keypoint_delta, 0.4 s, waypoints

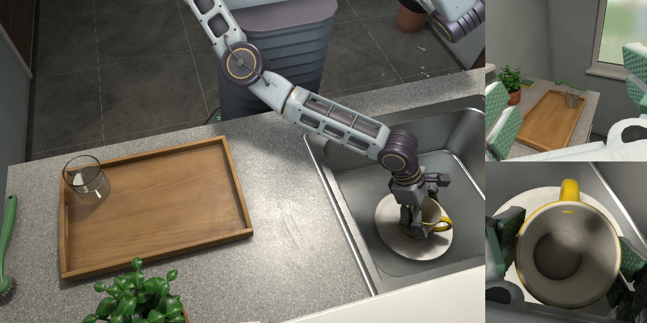R 444 900 429, 47 83 -31, -55 0 -83, 90. L 90 332 713, -81 7 -59, -58 -31 75, 112. Camera 1708, -1 83 56, 100 1 0

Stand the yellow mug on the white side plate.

R496491503505501507495501492 L500500500500500500500500500
